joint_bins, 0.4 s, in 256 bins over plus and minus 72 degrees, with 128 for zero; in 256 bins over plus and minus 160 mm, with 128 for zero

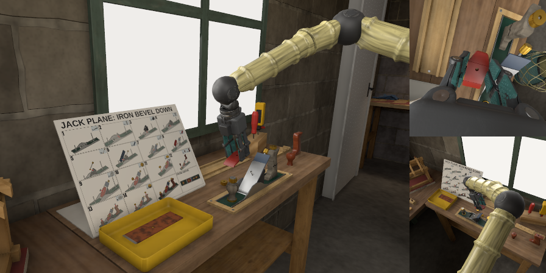R joints 116 32 42 82 -70 -81 -23, 828 -334 114, -18 -30 -94, -87 50 0, 44. Torso joints 680. Base. Camera 773 658 426, 16 -95 -26, -98 -18 3

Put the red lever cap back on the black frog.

123 106 124 122 131 103 138 77 128 128 128 128
